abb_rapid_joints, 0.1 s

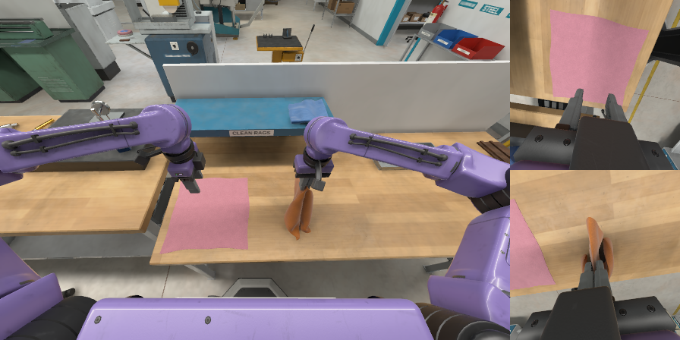R joints 102 52 84 119 -47 -109 100, 426 -160 170, -1 0 -100, 3 -100 0, 6. L joints 128 53 64 123 -38 -100 6, 408 177 213, 1 0 -100, -100 -3 -1, 40. Torso joints 766. Base. Head 0 52. Camera 125 0 635, 62 0 -79, 0 -100 0
T_ROB_R: MoveAbsJ [101.8,51.7,83.8,119.0,-46.9,-108.7,99.9], vmax, fine, tool0;
T_ROB_R: g_MoveTo 6.2;
T_ROB_L: MoveAbsJ [127.7,53.4,64.2,123.0,-38.5,-99.8,5.6], vmax, fine, tool0;
T_ROB_L: g_MoveTo 40.3;
Set_torso [765.8];
Set_base [0.0,0.0,0.0];
Set_head [0.1,52.0];

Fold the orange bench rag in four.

T_ROB_R: MoveAbsJ [96.6,48.9,84.4,112.7,-52.4,-106.4,95.4], vmax, fine, tool0;
T_ROB_R: g_MoveTo 4.4;
T_ROB_L: MoveAbsJ [127.8,53.4,64.2,123.0,-38.3,-99.9,5.6], vmax, fine, tool0;
